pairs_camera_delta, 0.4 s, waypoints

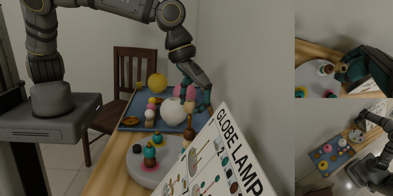R 109 17 542, -17 85 51, 76 44 -48, 27, tips 11 18 105, 18 58 105, 4 59 105. Base. Camera 410, -3 -93 -38

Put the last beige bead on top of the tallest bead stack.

position x=+2 y=+10 z=+4 grip=-15 thumb thumb_x=+2 thumb_y=+13 thumb_z=-3 index index_x=+0 index_y=-7 index_z=-1 middle middle_x=+0 middle_y=-4 middle_z=-1 | base forward=+0 left=+0 turn_left=+0.0
